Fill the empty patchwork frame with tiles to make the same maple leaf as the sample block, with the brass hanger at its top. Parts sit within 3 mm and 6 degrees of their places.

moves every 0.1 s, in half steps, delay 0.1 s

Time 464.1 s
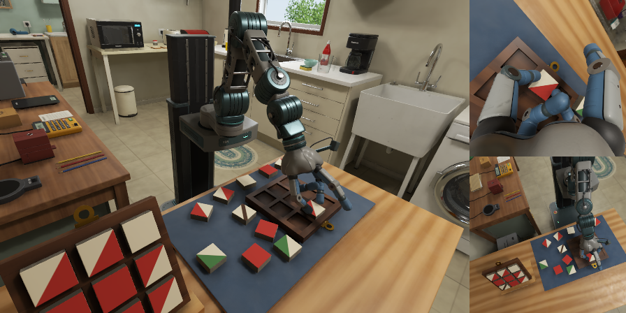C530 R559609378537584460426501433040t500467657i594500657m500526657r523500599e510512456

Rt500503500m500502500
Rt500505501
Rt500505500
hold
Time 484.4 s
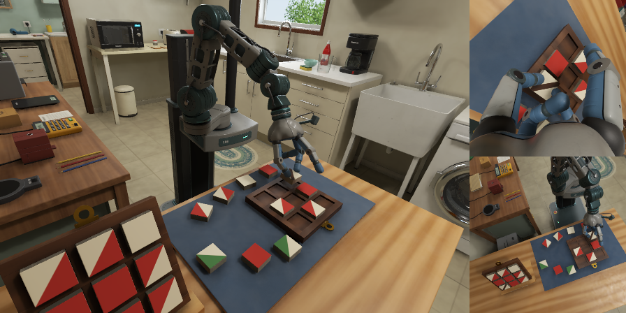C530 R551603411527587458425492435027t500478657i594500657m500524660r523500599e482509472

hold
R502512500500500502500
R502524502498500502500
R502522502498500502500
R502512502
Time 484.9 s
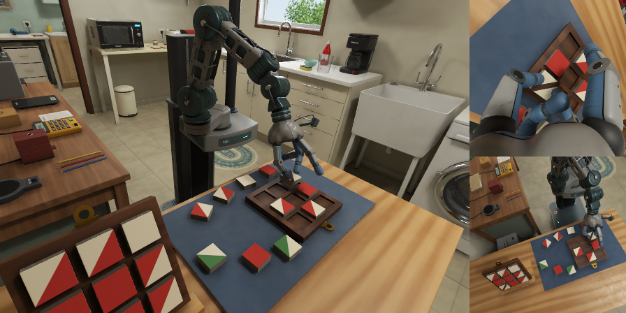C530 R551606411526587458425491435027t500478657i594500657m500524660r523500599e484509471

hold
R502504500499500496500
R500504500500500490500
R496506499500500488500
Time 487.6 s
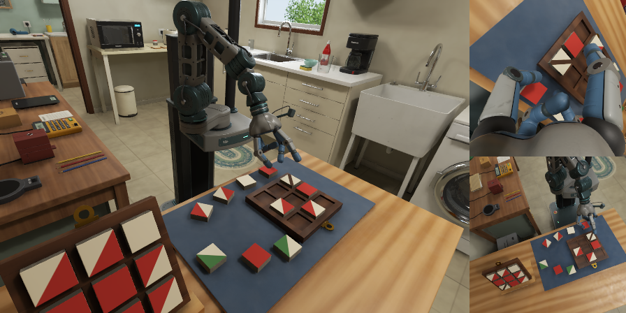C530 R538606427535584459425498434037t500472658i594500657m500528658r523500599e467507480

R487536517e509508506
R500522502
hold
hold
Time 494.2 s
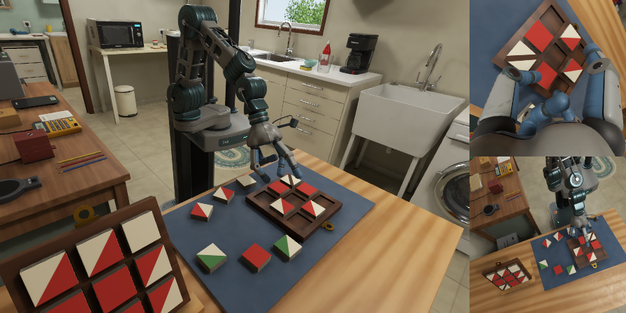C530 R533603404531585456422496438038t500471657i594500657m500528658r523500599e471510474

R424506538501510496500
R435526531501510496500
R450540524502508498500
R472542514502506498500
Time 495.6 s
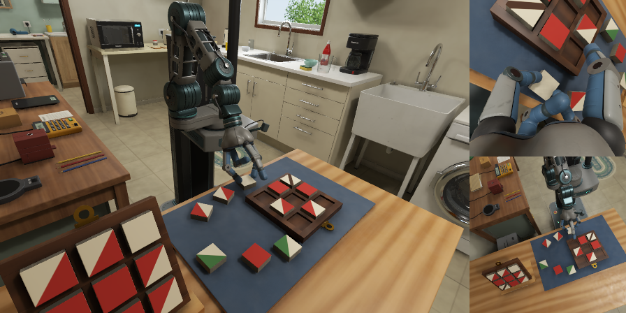C530 R515612413529584454416500446032t500474658i594500657m500525658r523500599e462508482

Rm500495500
Rt500503500m500493499
Rt500505499m500491498
Rt500507498m500489496
Rt500509497m500488494
Rt500511495
Rt500512494m500489495
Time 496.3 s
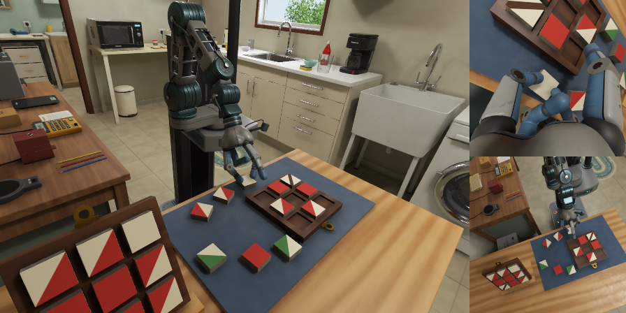C530 R515612413529584454416500446027t500476659i594500657m500522659r523500599e462508482

hold
hold
R501476496
R506452489500498502500
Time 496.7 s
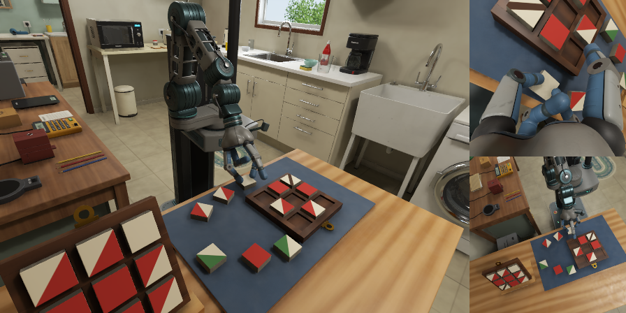C530 R515612413529584454416500446027t500478657i594500657m500524660r523500599e462508482

R524440469498496502500
R542448445499494504500
R555466428501494506500
R560482421501494506500
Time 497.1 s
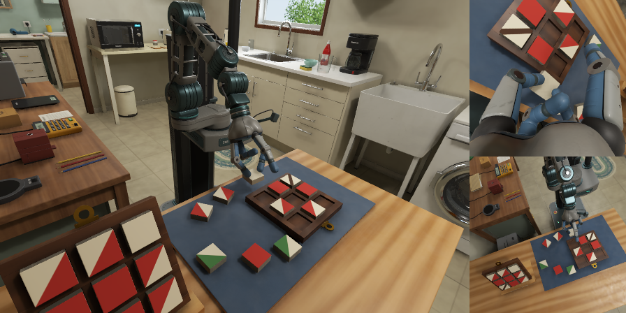C530 R522601404529585455417498444027t500479657i594500657m500525660r523500599e462508482

R561494418499492504500e558522431
R561498418499492504500
R560500421498494502500
R563500418498494502500
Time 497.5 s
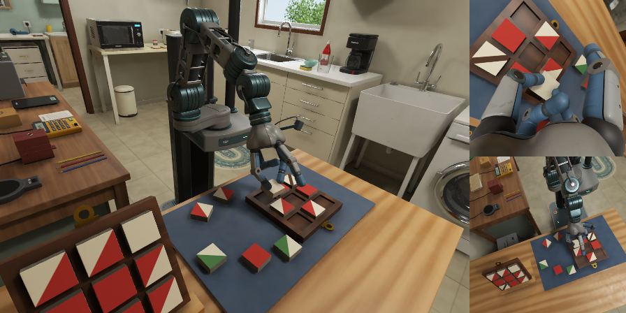C530 R534599387528586457421495439027t500479657i594500657m500525660r523500599e474512467

R560504423497494505500
R553508430497494505500
R541516449498494502500
R524522467498496502500
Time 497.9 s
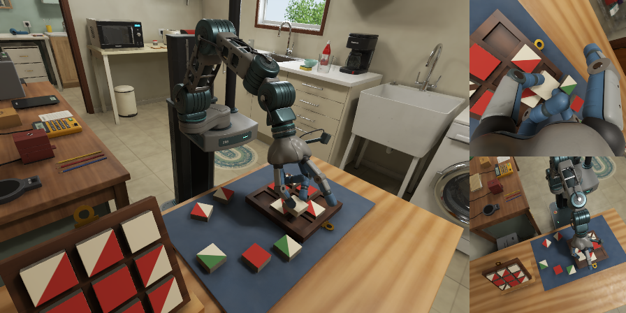C530 R547601372527587458424493436027t500479657i594500657m500525660r523500599e487518454

R509514484
hold
hold
hold
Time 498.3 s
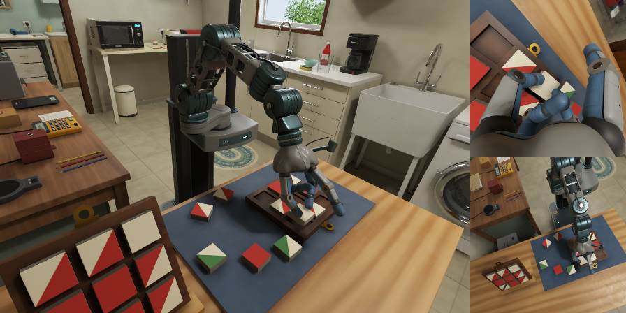C530 R549603369527587458425492435027t500479657i594500657m500525660r523500599e491520449

hold
R502512502498500502500
R502524502499502504500
R502522502
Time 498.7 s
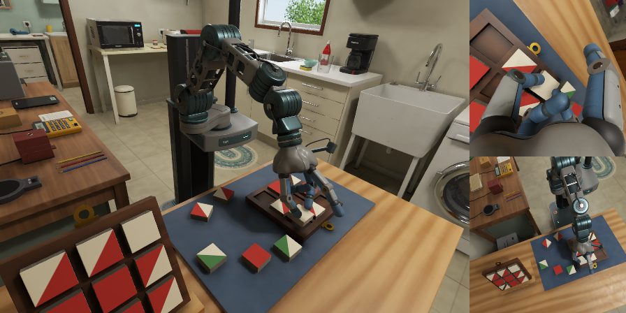C530 R549605369526587458425491435027t500479657i594500657m500525660r523500599e491521449

R502512500
R502504500
R504504499499500496500
R500506500500500492500
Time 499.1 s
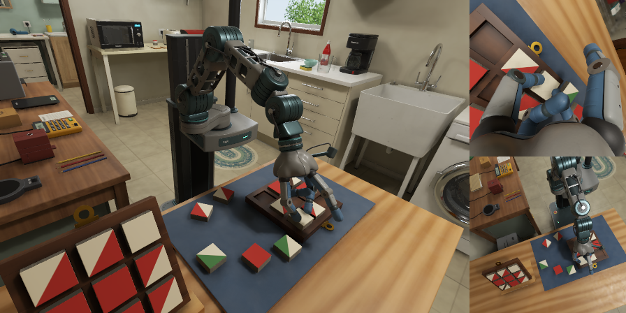C530 R549607369525587457424490435027t500479657i594500657m500525660r523500599e492521449

R494506499500500488500
R494506499500500490500
R496504501
R498504500
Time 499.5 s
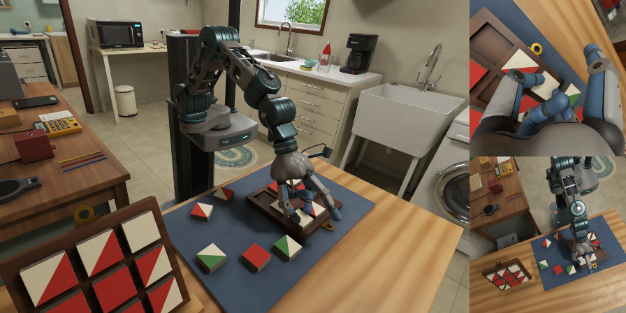C530 R549608369531585457424495435027t500479657i594500657m500525660r523500599e490521448

hold
hold
Rt500492500m500499500
Rt500488499m500501500
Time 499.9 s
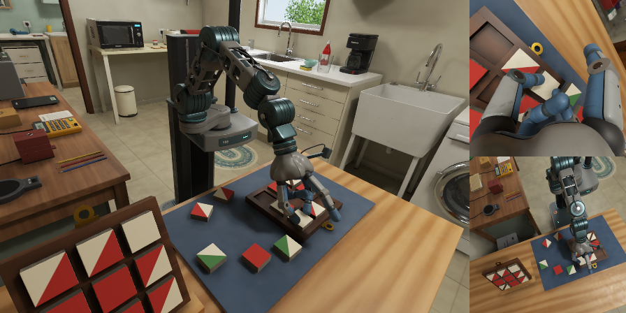C530 R549609369531585457424495435027t500479657i594500657m500525660r523500599e490522448

Rt500489498m500501500
Rt500494500
Rt500502501m500502501
Rt500504501m500501500
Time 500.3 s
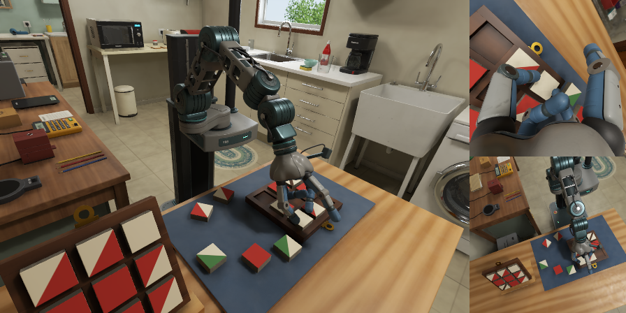C530 R549609369531585457424495435038t500468655i594500657m500525660r523500599e490522448

Rt500507501m500500501
Rt500503501m500499500
Rt500501500
Rt500499500m500498499
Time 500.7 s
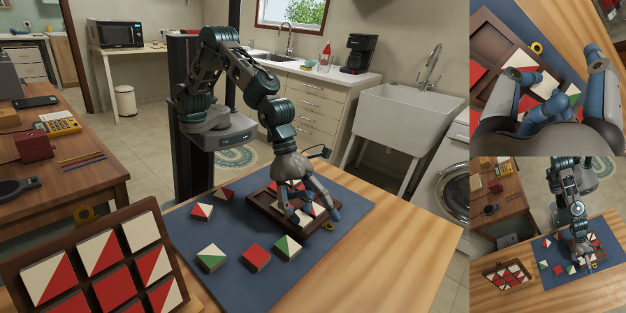C530 R549609369531585457424495435033t500473657i594500657m500525660r523500599e490522448

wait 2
R490482492m500500499
R477468478500498498500m500501500
R453468460499496496500t500499500m500502499e463506489
R436480446499494496500m500503499
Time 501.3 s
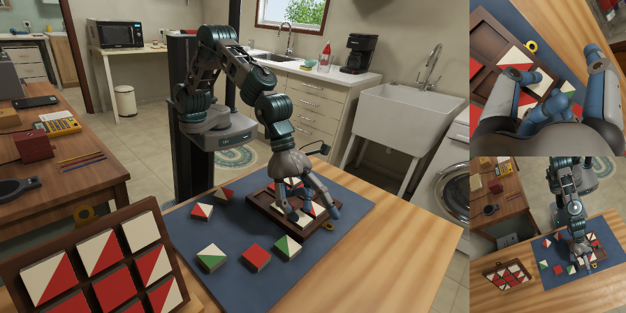C530 R546605366532585458424496435032t500473657i594500657m500524659r523500599e488521448

R426492437499494496500t500499501m500503499
R428498435499494496500
R426504437499494496500m500502499
R427510439499496494500
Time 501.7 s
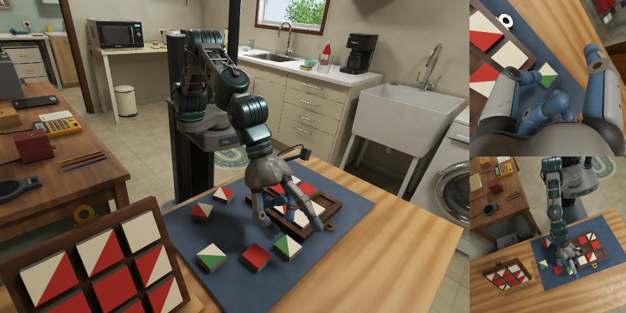C530 R530603353536584459427497431036t500472658i594500657m500527658r523500599e479524442

R436526446499496494500
R448540455499494496500
R470542473
R490534490500498498500
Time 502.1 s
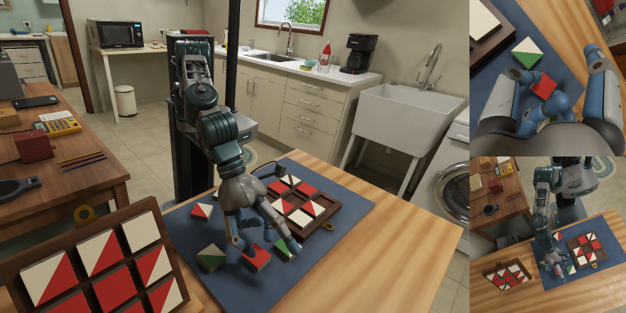C530 R518609342540583460430499429037t500472658i594500657m500528657r523500599e472531434

R500518500500498498500
hold
hold
hold
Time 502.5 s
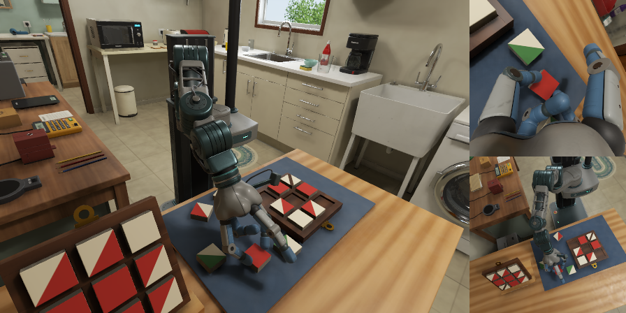C530 R517613342541582460431500428037t500472658i594500657m500528657r523500599e471533431

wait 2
Rt500506500m500493500
hold
Rm500493500
Rt500504499m500496500
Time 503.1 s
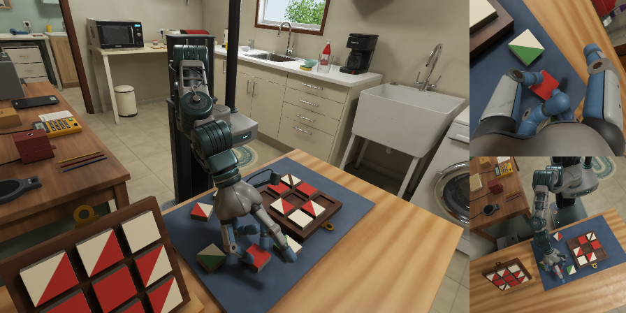C530 R517612342541582460430500428028t500477658i594500657m500523658r523500599e471533431

Rt500505498m500495499
Rt500506498m500492498
Rt500507497m500490497
Rt500508497m500489497
Rm500487495
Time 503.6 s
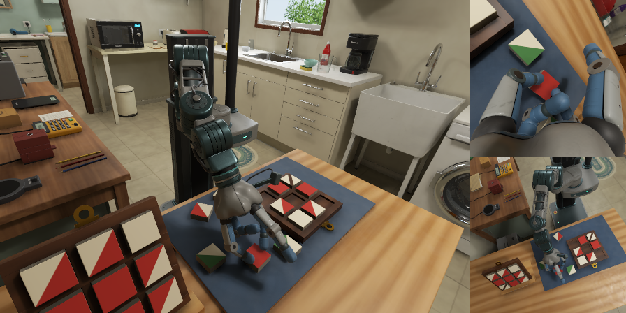C530 R517612342541582460430500428027t500477658i594500657m500523659r523500599e471533431

Rt500510496m500486494
hold
hold
R504476501
R508450511500502502500e500482520
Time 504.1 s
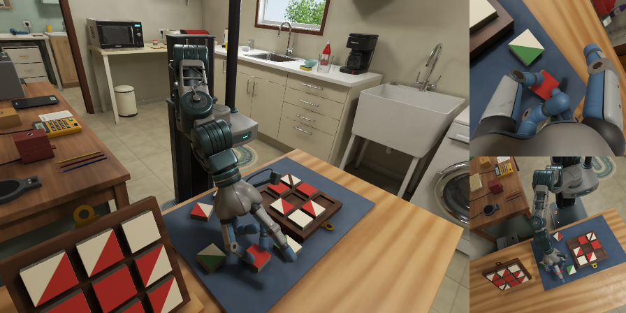C530 R517612342541582460430500428027t500477658i594500657m500523659r523500599e471533431

R526436536
R541444563499504504500
R555466579499504504500
R558484586499504506500
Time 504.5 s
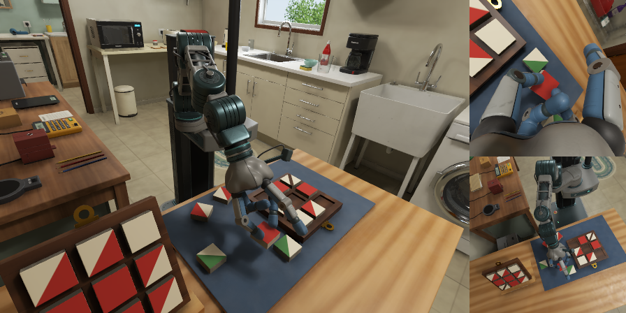C530 R524600351538583459429498430027t500477658i594500657m500523659r523500599e473526439

R558496588501504506500
R561498590501504506500
R561500590501504504500
R558502588501504504500
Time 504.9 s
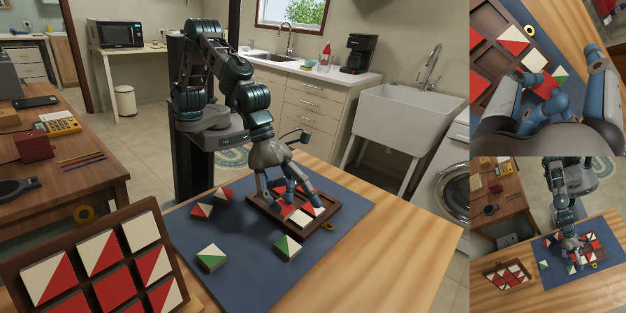C530 R536599370534584458427495432027t500477658i594500657m500523659r523500599e478518453

R557504582499504506500
R554508577499504506500
R538516558
R521522535501502504500e514504509
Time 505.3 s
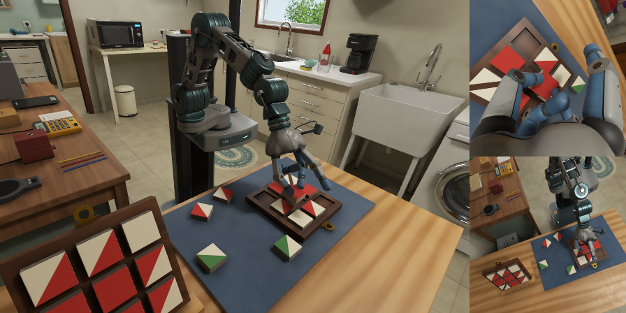C530 R548600387530585456425492434027t500477658i594500657m500523659r523500599e483514462

R511516514e509508502
hold
hold
hold
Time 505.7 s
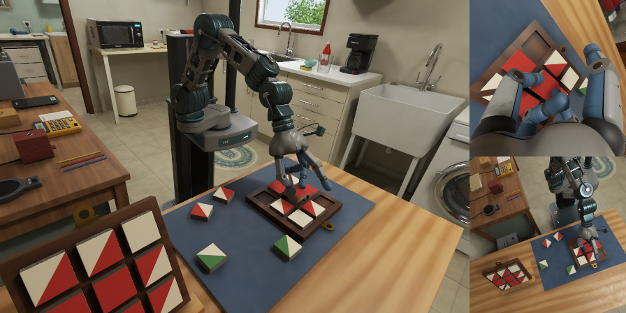C530 R550603390529585456425492435027t500477658i594500657m500523659r523500599e485514463

R500500500
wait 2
R502512500502500502500
R502522500503502504500
R502522498
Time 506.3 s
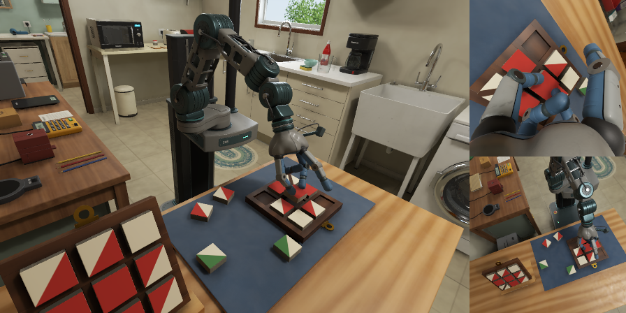C530 R550604390528585456425492435027t500477658i594500657m500523659r523500599e485515462

R500512500
R502506500500500498500
R504504501499500496500
R500506500500500492500
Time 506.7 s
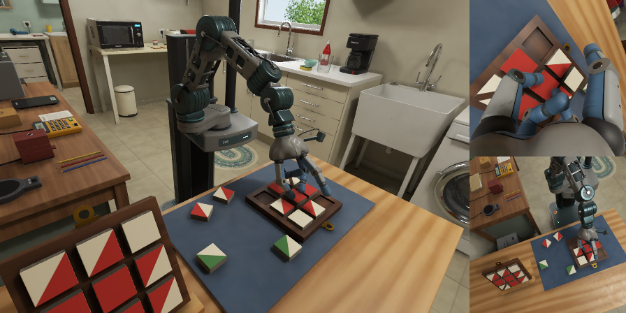C530 R550607390527586457424491435027t500477658i594500657m500523659r523500599e487516461

R496506499500500488500
R496506499500500490500
R498506500
hold
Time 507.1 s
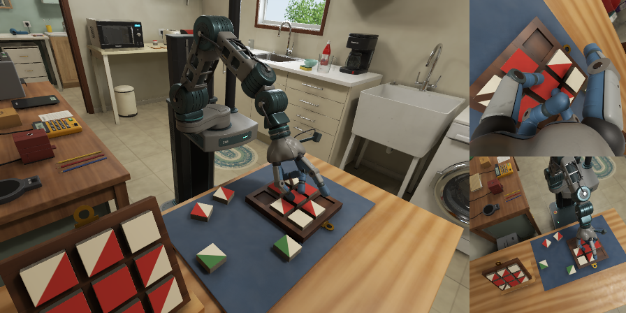C530 R550608390533584457424496435027t500478658i594500657m500524659r523500599e485516461

hold
Rt500492500m500503500
Rt500488499m500505500
Rt500489498m500507500
